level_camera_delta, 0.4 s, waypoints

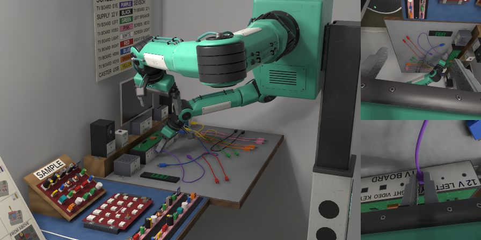R -79 759 2102, -46 87 18, -36 0 -93, 11. L -54 413 1520, 16 86 49, -88 -9 46, 110. Base. Camera 803, 0 29 96, 100 -1 0

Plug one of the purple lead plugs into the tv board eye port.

R499501500500500500515 L498501501500500500500 B501500500
